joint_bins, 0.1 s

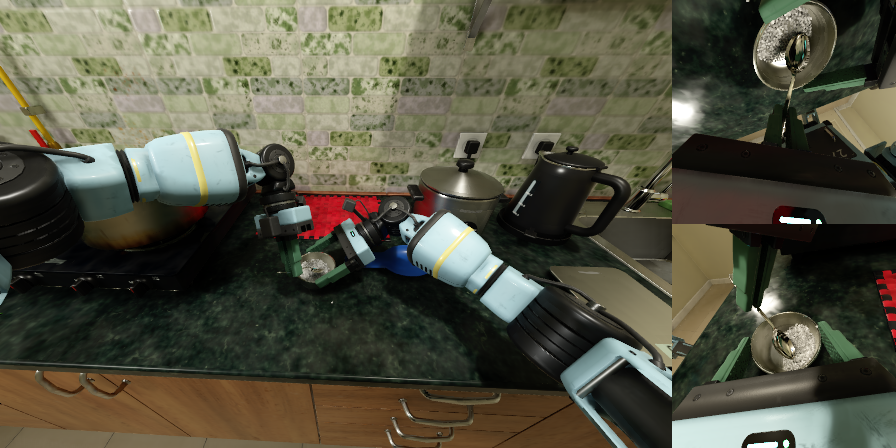R joints 100 12 -65 59 -59 74 -74, 575 62 41, -29 84 -46, 95 33 -1, 91. L joints 136 19 -115 67 -39 92 14, 527 101 76, -49 -22 -84, -34 -84 42, 7. Torso joints 357. Camera 219 3 414, 81 3 -58, 4 -100 0

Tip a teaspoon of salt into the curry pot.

128 128 128 128 128 128 128 196 127 130 128 130 129 124 131 10 128
